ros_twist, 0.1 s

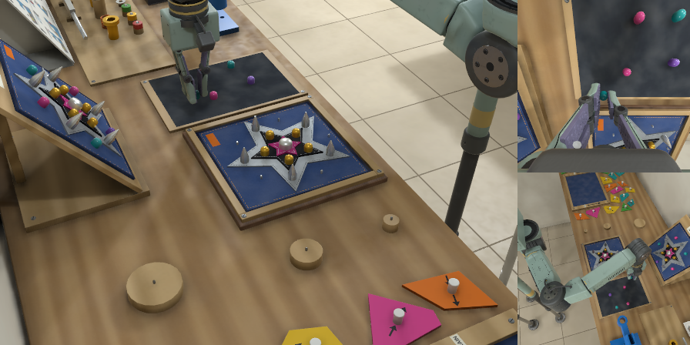R 664 -281 55, 1 0 -100, -100 3 -1, 12. Base. Camera 979 637 681, -32 -69 -65, -90 44 -2

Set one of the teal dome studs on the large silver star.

twist: {linear: {x: -0.076, y: 0.179, z: 0.049}, angular: {x: 0.00, y: 0.00, z: 0.00}}
gripper: {position: 0.008}
cmd_vel: {linear: {x: 0.000, y: 0.000}, angular: {z: 0.00}}
